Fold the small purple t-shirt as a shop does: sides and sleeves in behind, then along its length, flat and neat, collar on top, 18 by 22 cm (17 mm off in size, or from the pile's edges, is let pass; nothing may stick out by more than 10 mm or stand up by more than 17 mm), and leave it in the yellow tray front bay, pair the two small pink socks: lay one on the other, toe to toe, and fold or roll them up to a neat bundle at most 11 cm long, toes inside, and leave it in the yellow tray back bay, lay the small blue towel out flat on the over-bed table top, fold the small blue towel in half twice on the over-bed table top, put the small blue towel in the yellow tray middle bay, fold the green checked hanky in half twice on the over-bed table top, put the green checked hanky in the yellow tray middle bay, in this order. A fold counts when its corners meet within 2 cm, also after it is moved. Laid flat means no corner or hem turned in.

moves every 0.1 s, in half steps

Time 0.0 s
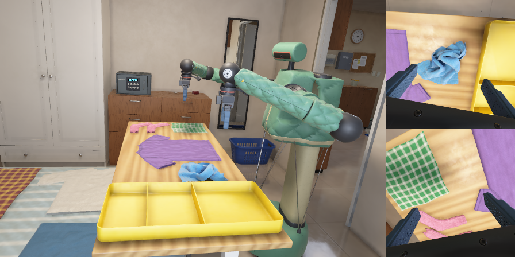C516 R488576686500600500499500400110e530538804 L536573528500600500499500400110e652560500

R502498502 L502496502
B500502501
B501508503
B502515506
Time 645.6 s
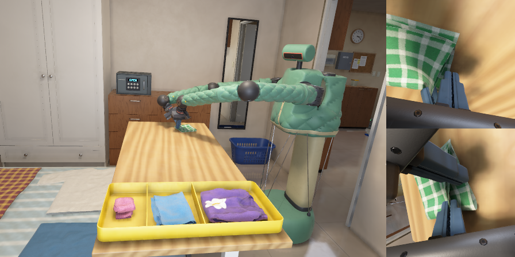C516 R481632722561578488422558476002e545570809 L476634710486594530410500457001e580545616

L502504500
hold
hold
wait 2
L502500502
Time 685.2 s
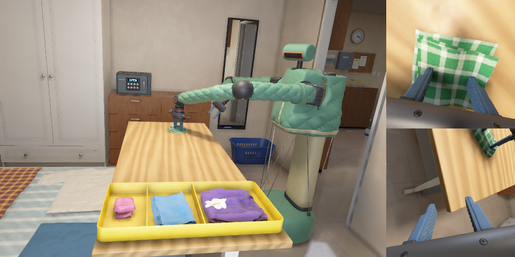C516 R540619763444573461424436488050e593563907 L478636706500600500438500579060e574546628

hold
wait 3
L504498500500498500500
L506498499500492500500
L508498501500486500500
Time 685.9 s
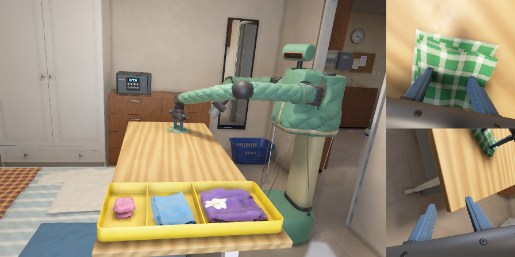C516 R540619763444573461424436488050e593563907 L478636706500600500436500577060e574546628

L510498501500482500500e496504513
L514498500500478500500
L516496500500474500500
L516498500500470500500
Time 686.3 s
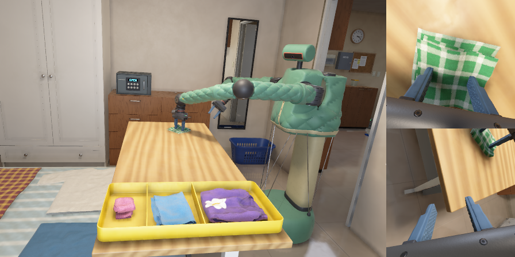C516 R540619763444573461424436488050e593564907 L481636707500600500424500566060e574545627

L516498502500466500500
L519498504500464500500e495500511
L518498502500466500500
L516496502500466500500
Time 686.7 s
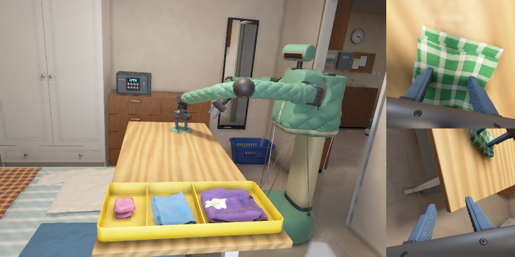C516 R540619763444573461424436488050e593564907 L484636707500600500410500544060e575543626

L516498502500466500500
L516498502500468500500
L514498502500472500500
L512498502500478500500e495506511
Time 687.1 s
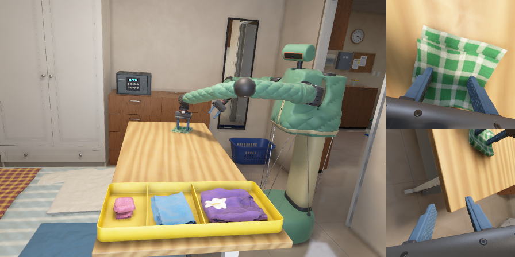C516 R540619763444573461424436488050e593564907 L487636708500600500402500522060e575542625

L510496501500484500500e495504511
L508496501500488500500e495506511
L506498499500492500500
hold
